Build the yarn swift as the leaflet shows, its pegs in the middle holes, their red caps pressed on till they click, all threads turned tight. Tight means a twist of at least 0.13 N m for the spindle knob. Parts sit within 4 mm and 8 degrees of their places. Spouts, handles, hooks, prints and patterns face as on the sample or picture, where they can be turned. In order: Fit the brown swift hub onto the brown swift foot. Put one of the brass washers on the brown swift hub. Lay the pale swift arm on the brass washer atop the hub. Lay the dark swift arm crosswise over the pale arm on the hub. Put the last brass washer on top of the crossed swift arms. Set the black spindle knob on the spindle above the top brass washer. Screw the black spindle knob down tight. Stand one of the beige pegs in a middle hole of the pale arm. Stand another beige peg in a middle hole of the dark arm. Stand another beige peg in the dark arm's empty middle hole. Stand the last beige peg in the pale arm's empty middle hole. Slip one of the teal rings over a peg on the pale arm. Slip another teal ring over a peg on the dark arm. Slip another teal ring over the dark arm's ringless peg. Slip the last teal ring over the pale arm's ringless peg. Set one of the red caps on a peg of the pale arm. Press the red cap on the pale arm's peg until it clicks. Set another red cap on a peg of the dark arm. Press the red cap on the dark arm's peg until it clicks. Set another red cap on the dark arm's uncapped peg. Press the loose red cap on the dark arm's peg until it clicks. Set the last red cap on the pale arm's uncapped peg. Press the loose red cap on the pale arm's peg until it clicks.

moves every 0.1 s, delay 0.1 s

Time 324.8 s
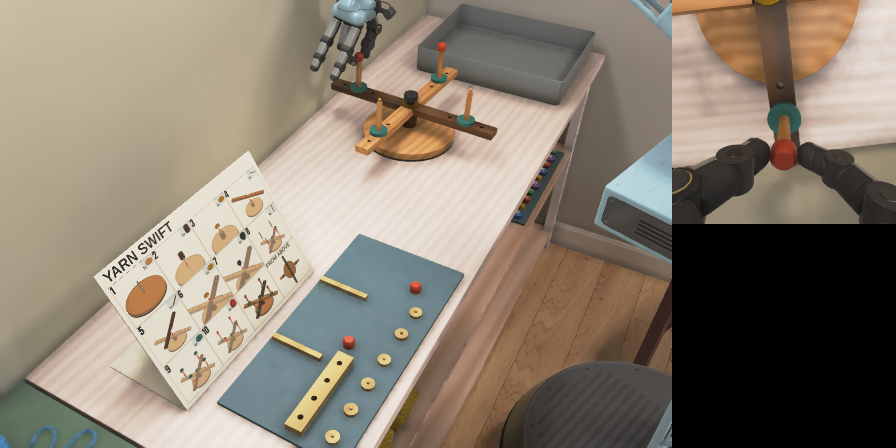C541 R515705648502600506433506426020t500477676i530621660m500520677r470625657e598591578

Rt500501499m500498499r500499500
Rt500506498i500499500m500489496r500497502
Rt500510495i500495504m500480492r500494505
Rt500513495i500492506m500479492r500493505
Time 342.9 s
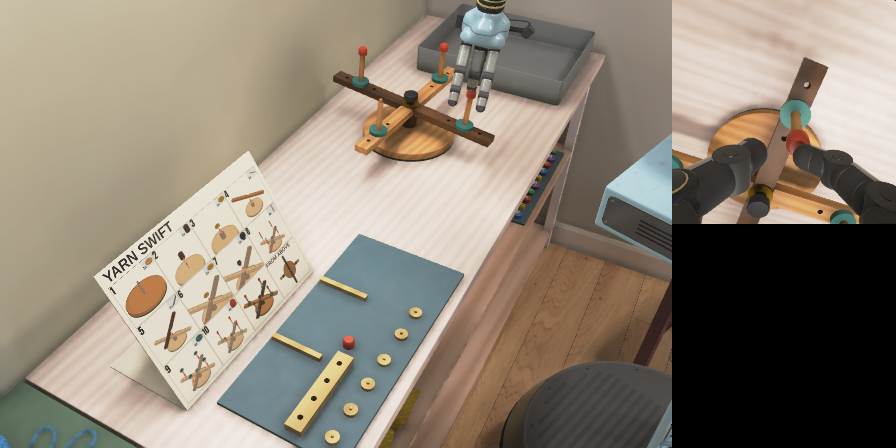C541 R581702611494600504472502404021t500474675i530623659m500518675r470624657e647546565

Rm500518507
Rm500518507
Rm500517506
R500509500m500517506
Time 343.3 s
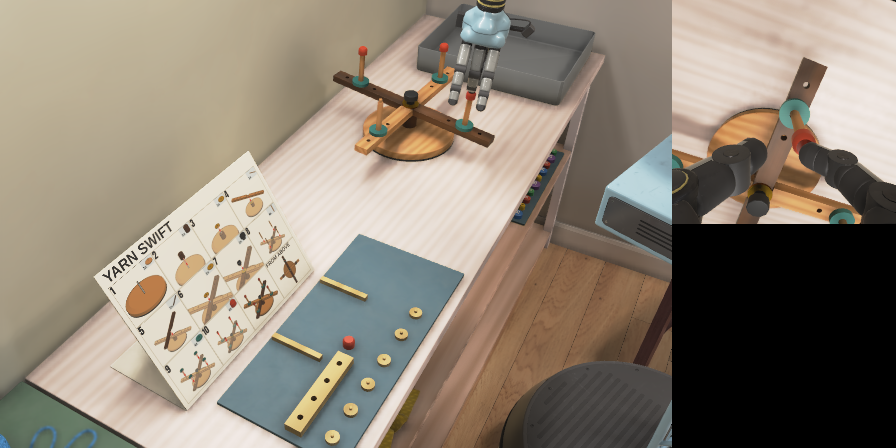C541 R581702611494600503472501404026t500474675i530623659m500523677r470624657e647546565

R500507502
R501505505
R501503507501500498500m500511504
R501501507500500498500m500506503
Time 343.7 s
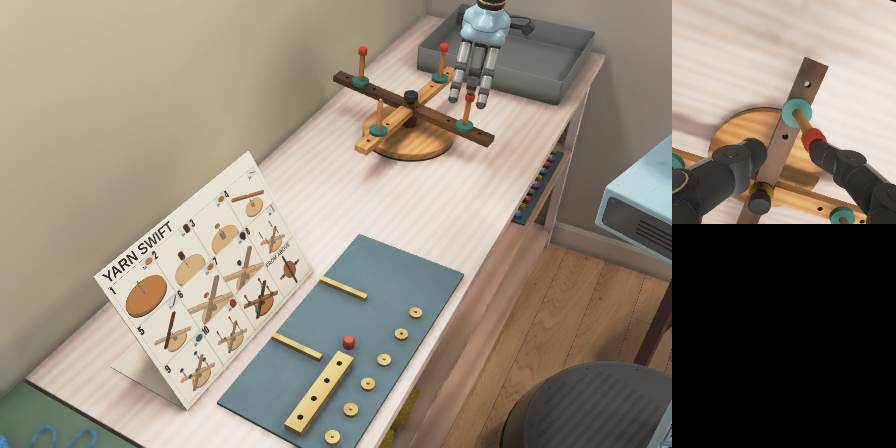C541 R581701612494600502472501404037t500474675i530623659m500534681r470624657e648546566

R500500506500500497500m500501501
R499498506500500497500m500497500
R497497505500500496500m500493499
R497495504499500496500m500492498
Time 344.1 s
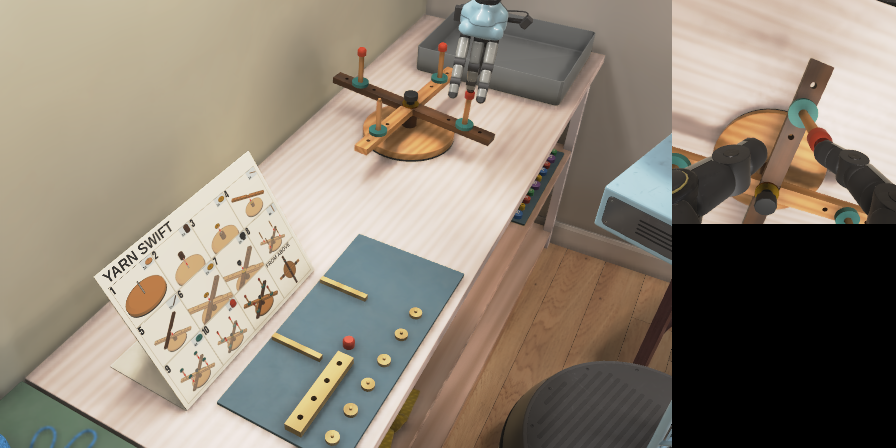C541 R581699614497600501472500404038t500474675i530623659m500535682r470624657e648547567

R497490502m500492498
R499486501m500493497
R500486500
R500489500i500502498
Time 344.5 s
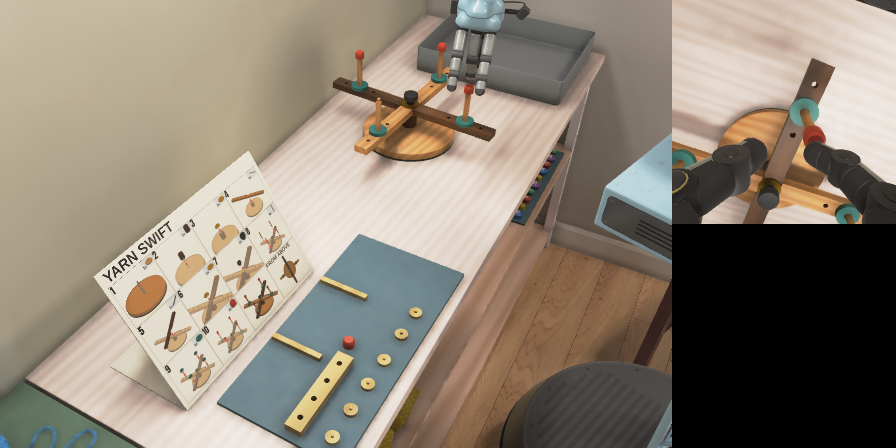C541 R580695615500600500472500404029t500474675i530623659m500526679r470624657e647546566

R500494500
Rr500501499
hold
Ri500503497
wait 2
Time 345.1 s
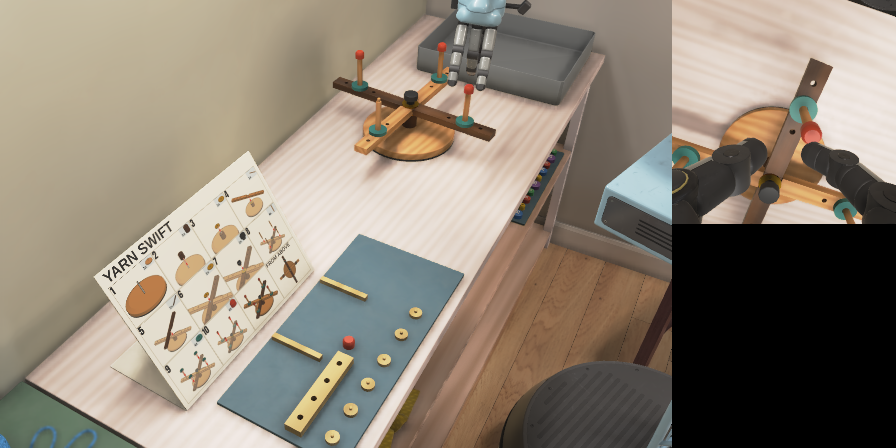C541 R580693615500600500472500404028t500474675i530623659m500525678r470625657e648545564

R500494499t500497501m500502500
R499486497
R495479489t500497500
R490478480
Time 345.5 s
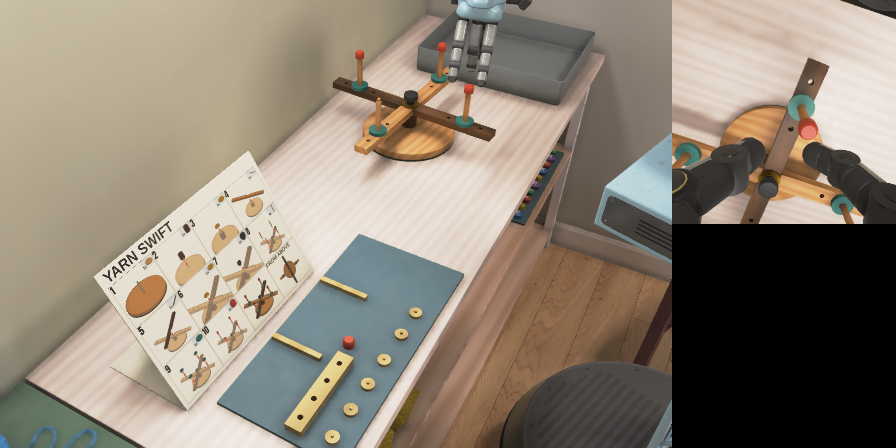C541 R580689614500600500472500404031t500472676i530622659m500526678r470625657e649544563

R484489467
R480503456500498500500
R477512452500496500500
R477513452500495500500
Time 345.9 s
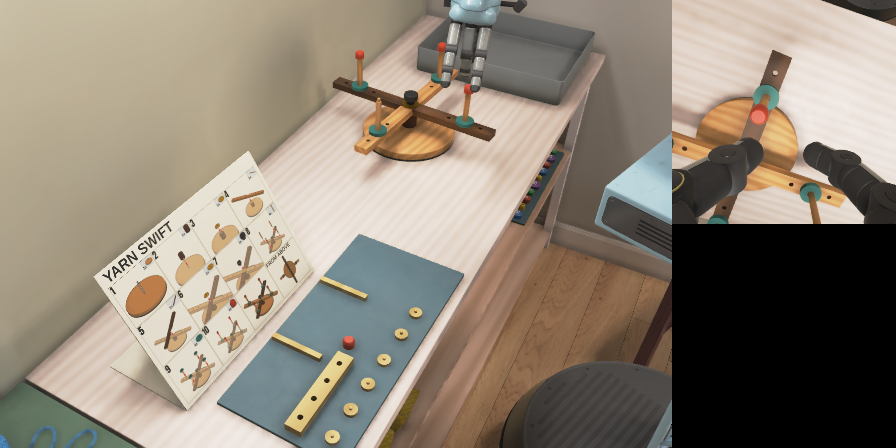C541 R573686599500600500474500403033t500471676i530622659m500527678r470625657e646539555

R477514451500494500500
R477514451499493500500
R477514451499493500500
R478514452499493500500
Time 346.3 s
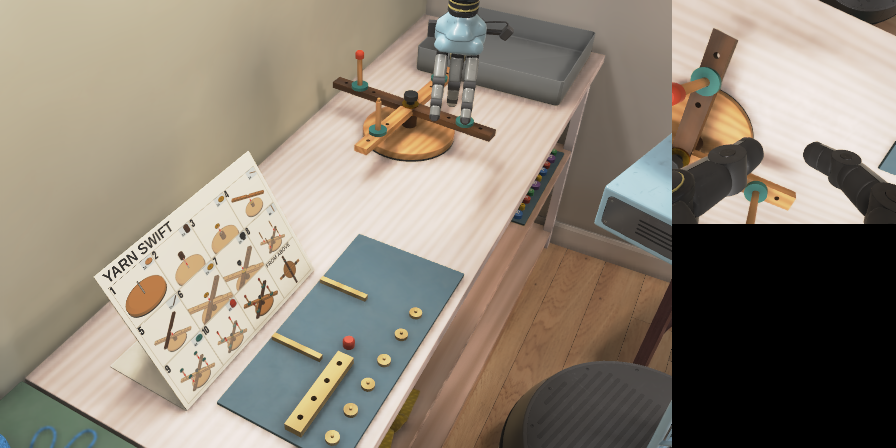C541 R563692578500600500483501401033t500471676i530622659m500527678r470625657e637538551

R478513451500493500500
R477513451500494500500
R477513452500494500500
R478514452499493500500
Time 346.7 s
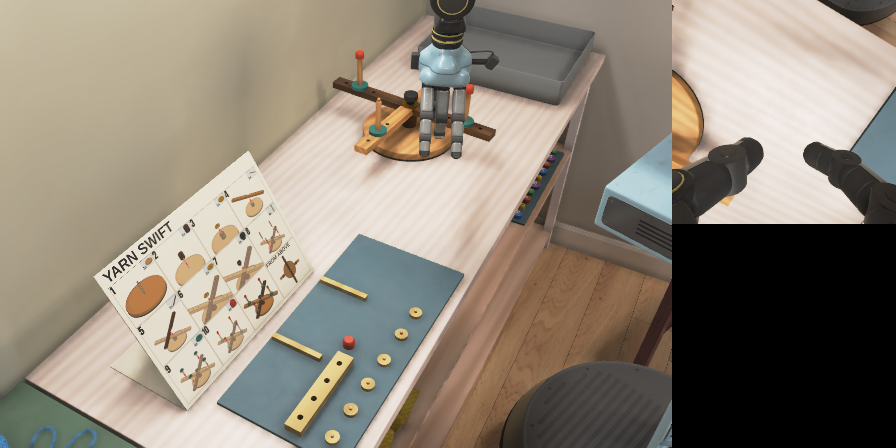C541 R553698557501600501492501400033t500471676i530622659m500527678r470625657e627539546

R478514451499493501500
R477514451500493501500
R477513451500493500500
R477513452499493500500
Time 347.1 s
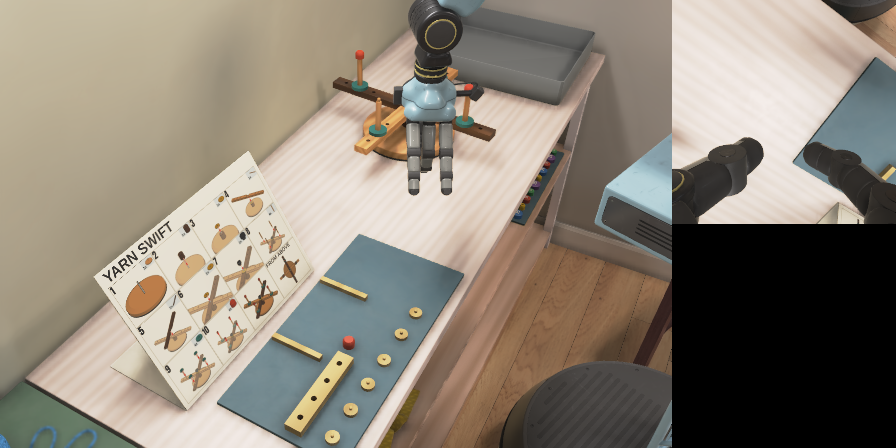C541 R544704536501600501503501400033t500471676i530622659m500527678r470625657e614542541

R478514452499494501500
R478514452500493501500
R478513451500493500500
R477513452500493500500
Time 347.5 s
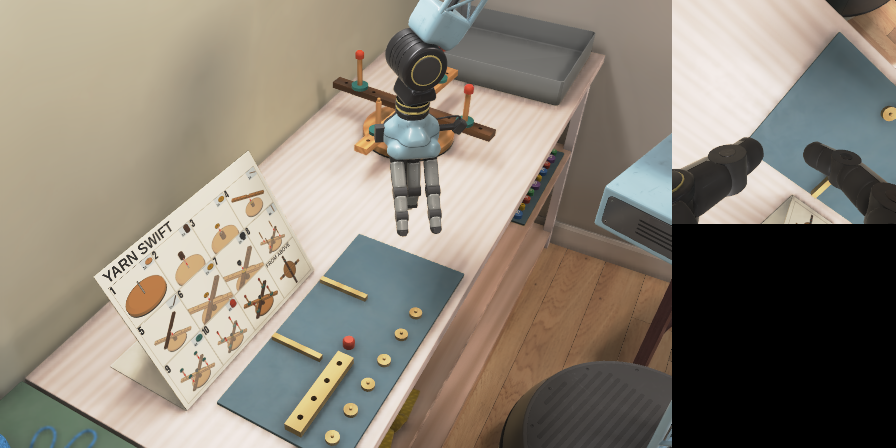C541 R534710515500600501513501401033t500471676i530622659m500527678r470625657e601547534

R478514452499493500500
R477513451499493501500
R477513451500493501500
R477513452500494501500
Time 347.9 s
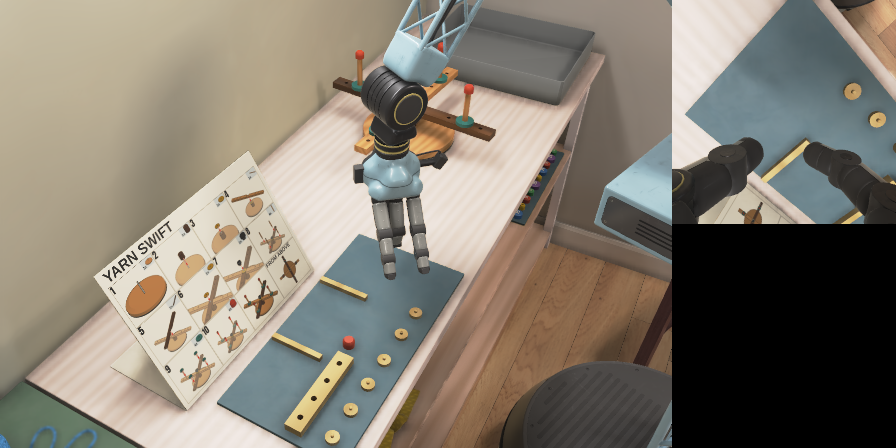C541 R524716494501600501523500403033t500471676i530622659m500527678r470625657e588553525

R478514452500494500500
R478514452499494500500
R478513451499495501500
R478514453500496501500
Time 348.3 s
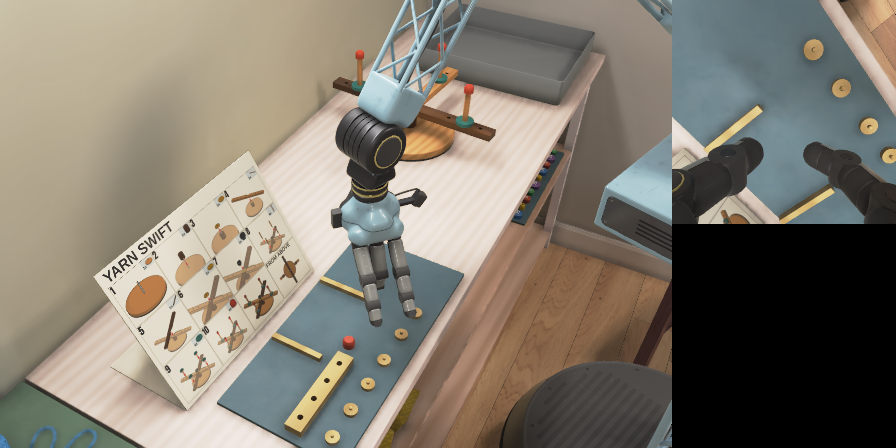C541 R515722473501600500531500405033t500471676i530622659m500527678r470625657e576561514

R481519460
R486525469
R492523483
R497516494
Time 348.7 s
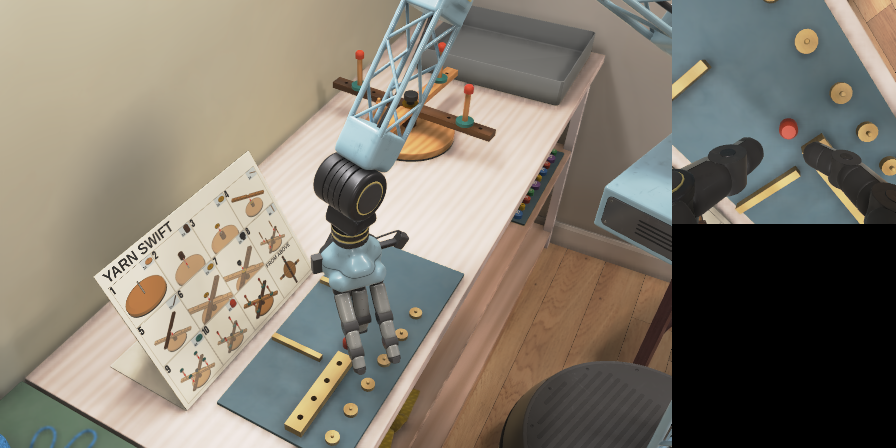C541 R507731457501600501534501406033t500471676i530622659m500527678r470625657e566571503

R500507500
R501502500
hold
R500500500
